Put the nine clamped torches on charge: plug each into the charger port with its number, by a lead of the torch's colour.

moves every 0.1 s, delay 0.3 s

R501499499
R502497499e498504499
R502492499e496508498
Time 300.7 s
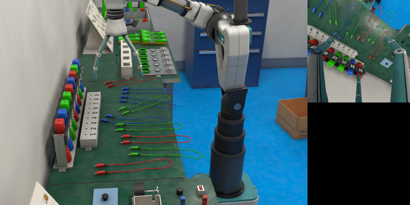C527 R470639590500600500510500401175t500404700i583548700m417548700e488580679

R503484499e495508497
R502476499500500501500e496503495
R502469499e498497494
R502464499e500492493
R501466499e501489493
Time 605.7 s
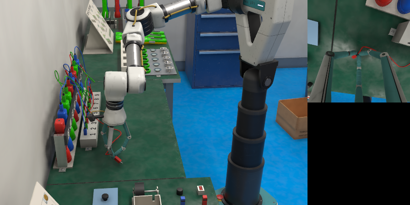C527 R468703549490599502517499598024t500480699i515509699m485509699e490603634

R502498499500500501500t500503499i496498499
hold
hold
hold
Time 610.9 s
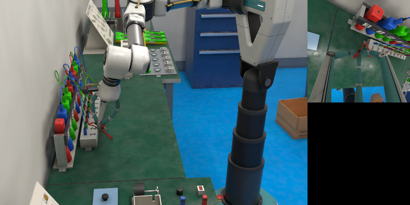C527 R452668552464590525514479597007t500486699i507504698m495504698e491583623

R455485502501491543500
R455494502501492539500
R457501502500494532500
R463506502500496521500i481478488m515480490
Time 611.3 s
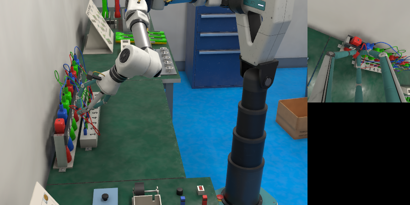C527 R435657553426563521512483598007t500485699i507504698m495504698e491579624

R471508502
R482506501
hold
Rt500528488i482478488m514480490
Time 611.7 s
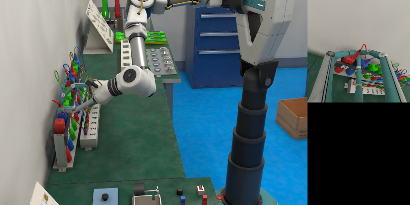C527 R421657553410540517512486598007t500485699i507504698m494503698e491585622

hold
hold
Rm513480491
R501499500
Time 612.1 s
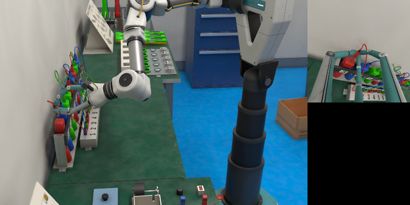C527 R419658553409539516512486598007t500485699i507504698m494503698e492586622

R503504500499501501500i483477489
R504510500
R503512501498501501500
R500511502
R499510502
R500509502
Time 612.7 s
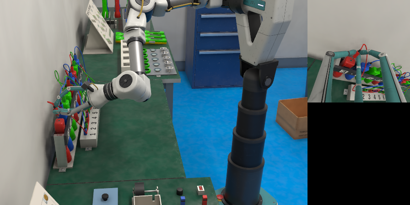C527 R419660554409539517512487598007t500485699i508503698m494503698e492588621

R502507500
R505505499500500499500m512480491
R506503499500500496500
R507502499500500494500
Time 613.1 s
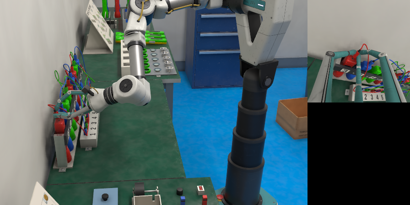C527 R418664554409539516513488598007t500485699i508503699m494503698e492590621

R507501499499500493500
R507501499499500492500
R507501499499500492500
R507502499499499492500
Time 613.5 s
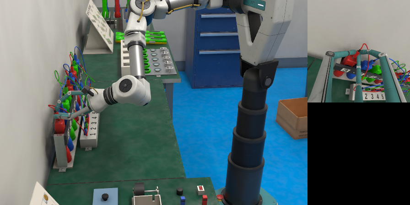C527 R419664554410541517513488598008t500484699i508503699m495503698e492589622

R507502499
hold
Rt501530488i482478488m510480492
R506503498501500498500
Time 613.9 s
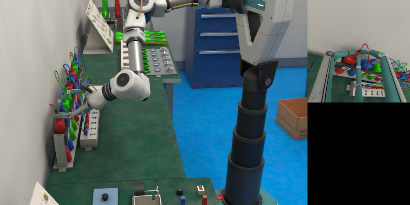C527 R420664554413547516512489599008t500484699i508503698m495502698e491587624

hold
hold
R505504499
hold
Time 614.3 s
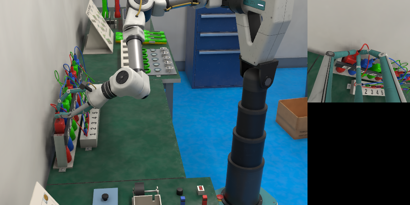C527 R420663554414549516512489599008t500484699i508503698m494502699e491587624

hold
R505505499501499502500
R506506499502499505500
R506507499502500508500
R506507498502500508500
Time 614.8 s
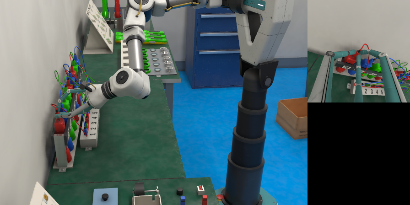C527 R420663554414549516512489599008t500484699i508503698m494502699e491587624

R506507498502500506500
hold
R505505499
hold
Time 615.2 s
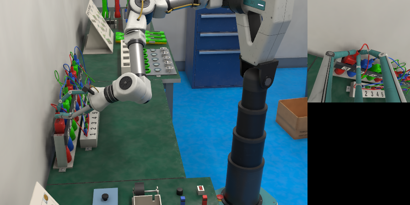C527 R420664554410540517513489598008t500484699i508503698m495502699e492590621

hold
R505506499501499500500t501535485i476475485m516477488
R505508499501499501500t501536484i474475484m517476487
R505509499t501536484
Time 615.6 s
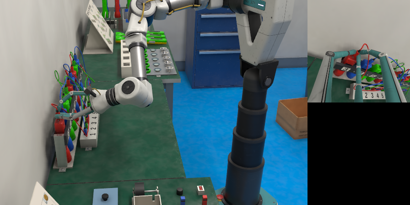C527 R420664554409538517514488598008t500484699i508503698m495502699e493590621

R505510499501499501500t501536484i475474484
Rt501536484
hold
R504508500501500499500t501536483m515475487
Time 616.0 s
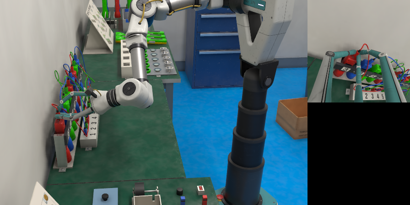C527 R420664554408536517514488598007t500485699i508503698m495502699e493592620

hold
hold
Rt501536484m514475488
Rt501538483i473472482m516474487
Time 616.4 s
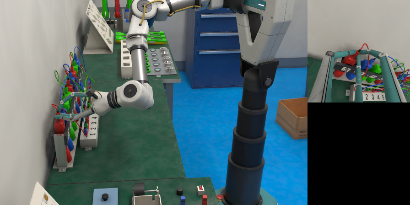C527 R420664554408534517514488598007t500485699i508503698m495502698e493592620

R504508499t501540481i471471480m518473485
R504510499t501540481
R504511500500500497500t501540481m517472485
R503512500t501540481
Rt500537484i460479476m537479475
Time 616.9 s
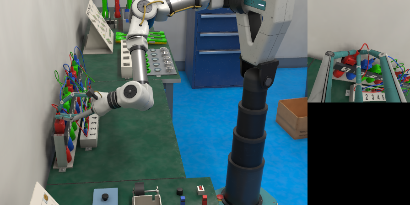C527 R420664554407534517514488598007t500485698i508503698m496502698e493592619

hold
hold
R502504502m533477478
hold
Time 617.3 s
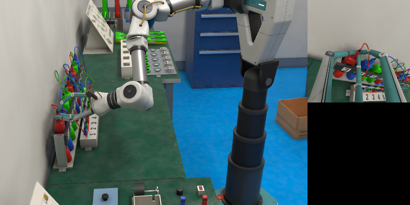C527 R420666554408535517514489598004t500485698i505504697m498504697e494593619

hold
R501501501t500528489i471482484m526483484
R500500501500500500500t500510497i490494496m509494496
Rt500499500i501500500m499500500
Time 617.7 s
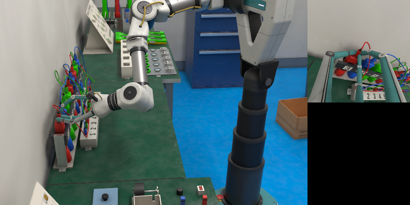C527 R421667554408536517513489598004t500486698i505504697m499504697e493593620

R501499501
R501496501
R501491500t500500499i500500499m500500499
R501488499t500498500i502501500m498501500
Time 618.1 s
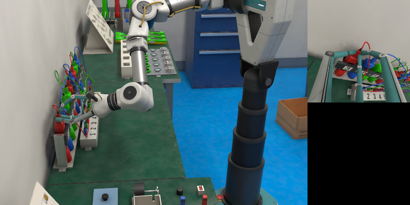C527 R420667554408536516513489598009t500483698i507506698m497505697e493593620

R501487499t500498500i502501500
R502491499t500498500m499501500
Rt500499500i505502500m495503500
Rt500500501i506502501m491503502
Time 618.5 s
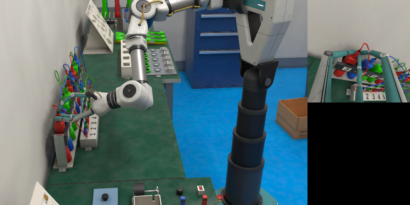C527 R420664554408536517513489598012t500481698i509507698m495506697e493591620

Rt500501501i505502501m491503502
Ri503501501
Rm497501501
R501498499499501499500t500501500m499500500
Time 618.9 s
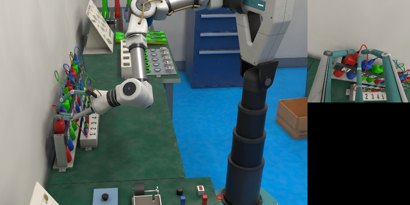C527 R420663554408536517513489598022t500480699i514509699m487509699e493591620

R501493497493507493500t500504499i495497499m505496499
R500488495485514485500t500501500i500500501m500499500
R499485495479520479500
R498485496477522475500i502501501
R497486497476523474500
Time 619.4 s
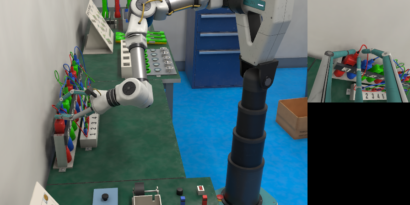C527 R420663553410540519517492598019t500483699i513508699m487508699e493590620

R496486497476523474500
R496487498475523474500
R496488499475523474500
R495489500475523474500
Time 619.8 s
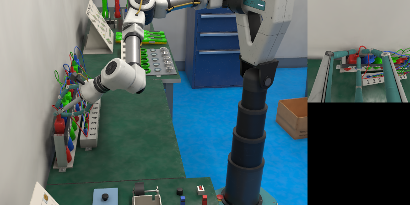C527 R420660553430567525540508591023t500482699i515509700m484509699e492587621

R495490501477522476500
R497493501483516482500
hold
hold
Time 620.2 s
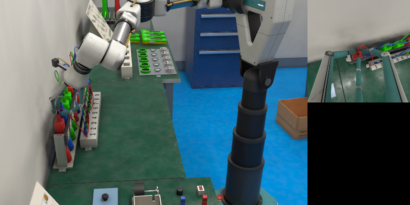C527 R420659552458589518565516574023t500482699i515509700m484509699e492585622

hold
hold
hold
Ri499499499
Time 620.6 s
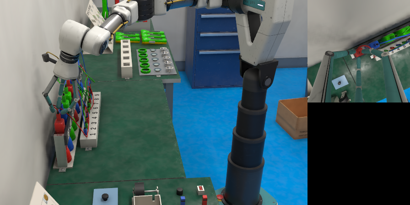C527 R420658552471595511575515565023t500482699i515509700m484509699e492585622

R501500500t500504499i493496498m506497498
R501501500t500501500i498499500m502499500
R502502500t500504501i497498501m503498501
Rt500503501i497499501m502499501
Rt500505500i496498500m504498500
R502499500t500506500i495497500m505497500
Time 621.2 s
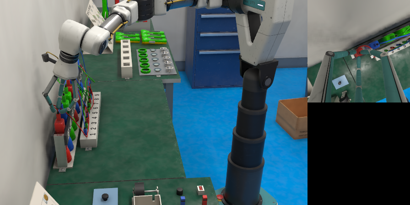C527 R420659552471595511575516565016t500484699i511506699m487507699e492585622

Rt500505500i496497500
Rt500505500i495497500m504498500
Rt500506500i495497500m505497500
Rt500507499i494496499
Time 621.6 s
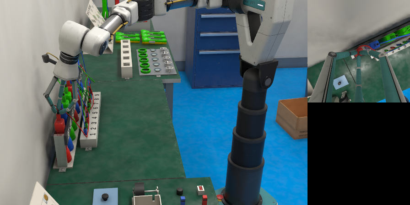C527 R420659552471595511575516565004t500491700i507504700m492504700e492585622

Rt500508499i497498499m501500499
Rt500508497i492495496m507496497
Rt500511495i487491494m512493495
hold
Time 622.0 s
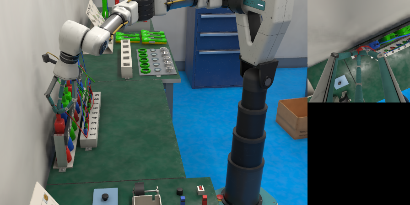C527 R420659552471595511575516565001t500493701i506504701m494503701e492585622

hold
Rt500511496
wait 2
R502503500
R502505501
R502508501
R501510501
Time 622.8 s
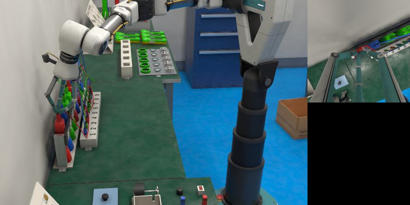C527 R420659552471595511575516565001t500493700i506505701m495503700e492585622

R501512501
R501513500
R501512500
hold
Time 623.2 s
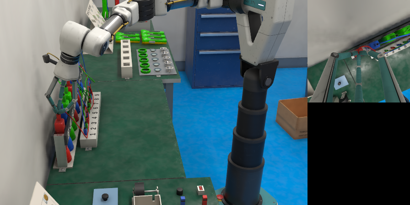C527 R420660552470595511575516565001t500493700i506505700m495503700e492586622

R501511500500500499500
hold
hold
R502507500
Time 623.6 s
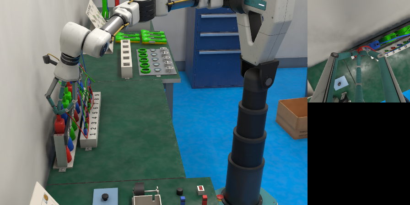C527 R420660552470595511575516565001t500493700i506504700m495503700e492586621

R502503500i487492495m511494496
R502502500t500506497i492495496m506497497
Rt500496499i502500498m497502499
R502503500t500490499i508504499m491505500
Rt500490500i509505500m490506501
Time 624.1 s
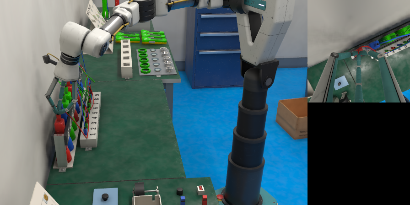C527 R420660552470595511575516565001t500493700i506504700m495503700e492586622

Ri507504501
hold
Ri501500500
R502496500t500497500i502501500m498502500
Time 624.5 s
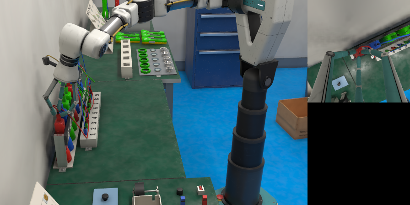C527 R420661552471595511575516565022t500483699i515509699m485508700e492587622

R504486500t500496500i503502500m497502500
R508473501500500501500
R515459504499500504500
R522451509498499508500e486477538
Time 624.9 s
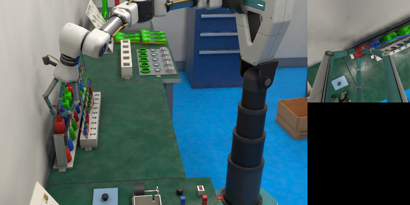C527 R420660552471595511575516565028t500480699i517510700m483510700e491586622

R529454516496499514500e484479557
R534461523494498519500e483484563
R541471529493498523500t500496500i503502500m496502500e487492568
R548481536492497525500t500491500i508505500m492505500
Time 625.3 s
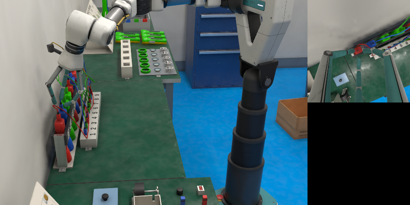C527 R425646554463593509573523565030t500478699i519511700m482511700e487580633

R555491543492497526500t500491500i508504500m492504500
R559501549492497525500t500495500
R560508551493498522500i502501500
R559514552495498516500
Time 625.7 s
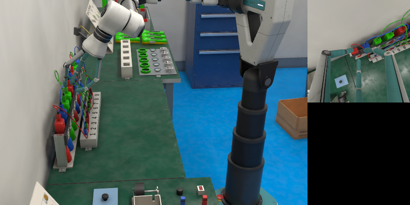C527 R436638564440580500562546564047t500470699i525515700m475515700e484578656

R556518552497499510500
R554522552
R551523550
R545523546e508515533
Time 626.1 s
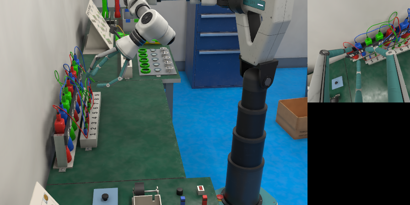C527 R453641581424565494549562561050t500468699i527516700m473515700e485585672

R538521538e509520527
R528516527e511534524
R521511516500500500500e517556521
R514507512e525573522
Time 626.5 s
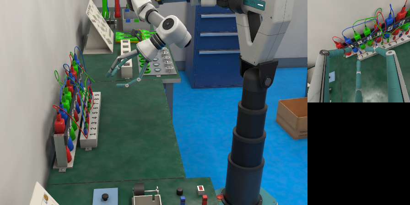C527 R468648596423564493547563561050t500468699i527516700m473515700e487591683

R509504510e525564518
R505502508501501501500e518541513
hold
hold
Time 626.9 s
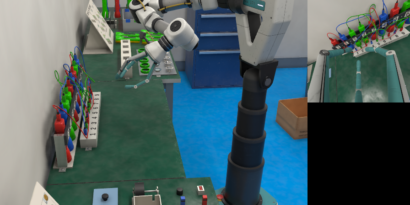C527 R473652601424565493548563561050t500468699i527516700m473515700e493610688

hold
hold
hold
hold
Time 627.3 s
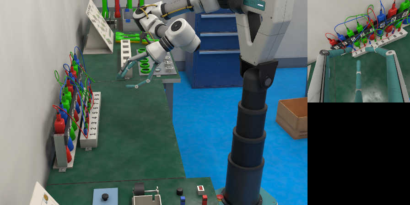C527 R473652602423564494548563561050t500468699i527516700m473515700e495615689

hold
hold
hold
hold
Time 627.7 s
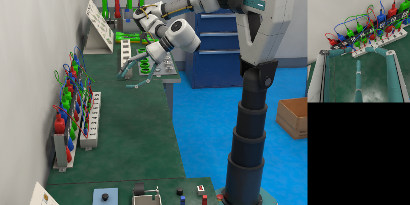C527 R473652602423564494548563561050t500468699i527516700m473515700e495615689

hold
hold
hold
hold
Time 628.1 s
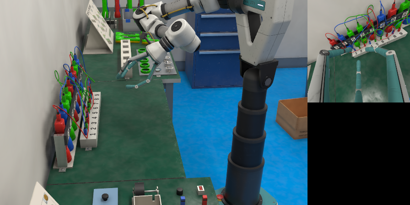C527 R473652602423564494548563561050t500468699i527516700m473515700e495615689

done
